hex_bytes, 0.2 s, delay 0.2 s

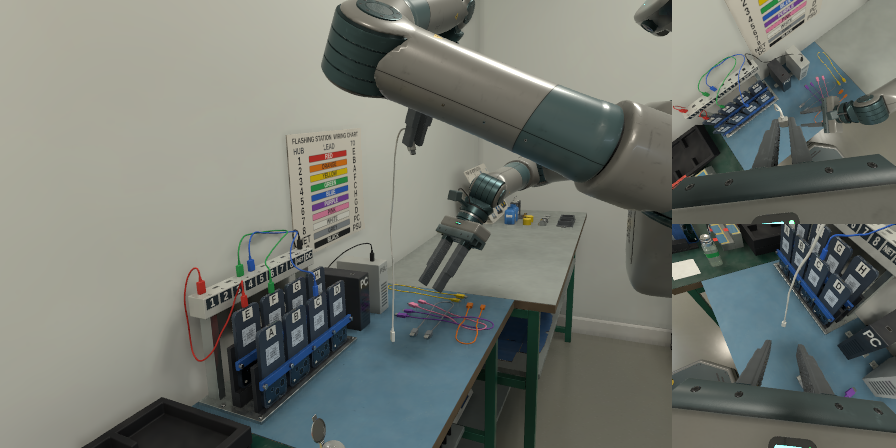R 205 390 1102, -57 78 -26, -41 0 91, 46. L 158 51 1030, -21 91 37, 86 0 50, 16. Base. Camera 566, -1 21 98, 100 5 0

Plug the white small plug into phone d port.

800800800800800800A42800800800800800800FFF800800800
